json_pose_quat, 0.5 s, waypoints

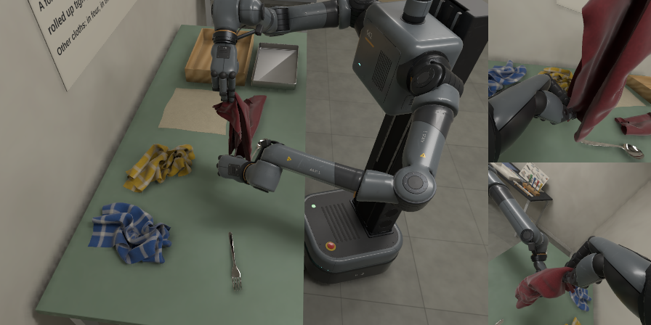R 604 91 364, 5 17 -98, 29 94 17, 0, tips 16 36 125, 24 49 124, 6 47 124, -14 43 56. L 600 102 125, -22 -73 -64, -96 29 -1, 0, tips 16 -39 124, 24 -51 125, 6 -49 125, -13 -41 61. Base. Camera 738 879 963, -15 -66 -73, -98 21 1
{"right": {"position": [0.604, 0.091, 0.364], "rotation": [0.011, 0.150, 0.985, 0.087], "gripper": 0.000, "thumb": [0.016, 0.036, 0.125], "index": [0.024, 0.049, 0.124], "middle": [0.006, 0.047, 0.124], "ring": [-0.014, 0.043, 0.056]}, "left": {"position": [0.600, 0.102, 0.125], "rotation": [0.337, 0.537, -0.730, 0.255], "gripper": 0.000, "thumb": [0.016, -0.039, 0.124], "index": [0.024, -0.051, 0.125], "middle": [0.006, -0.049, 0.125], "ring": [-0.013, -0.041, 0.061]}, "base": [0.000, 0.000, 0.000]}

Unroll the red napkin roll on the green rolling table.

{"right": {"position": [0.603, 0.090, 0.364], "rotation": [0.012, 0.167, 0.982, 0.086], "thumb": [0.021, 0.070, 0.110], "index": [0.023, 0.035, 0.118], "middle": [0.006, 0.034, 0.116], "ring": [-0.013, 0.042, 0.057]}, "left": {"position": [0.602, 0.111, 0.130], "rotation": [0.331, 0.540, -0.733, 0.250], "thumb": [0.020, -0.068, 0.112], "index": [0.023, -0.034, 0.118], "middle": [0.006, -0.037, 0.118], "ring": [-0.013, -0.042, 0.057]}}
